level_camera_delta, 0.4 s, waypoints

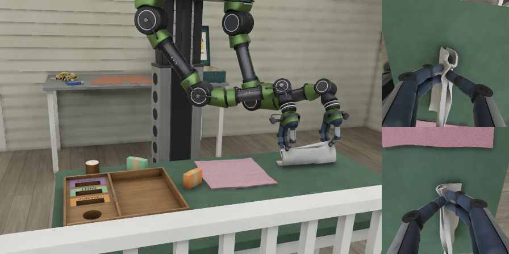R 404 483 1400, -1 100 0, -32 -1 95, 0, tips 0 -7 146, 12 8 147, -12 6 146. L 605 484 1467, -1 100 1, 32 1 -95, 2, tips 0 9 142, 12 -11 145, -12 -10 145. Base. Camera 575, 1 28 96, 100 -3 0

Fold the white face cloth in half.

R517553448500501499500t500527483i500477488m500479489 L517552450499501499498t500481490i500515493m500516493 B500500500
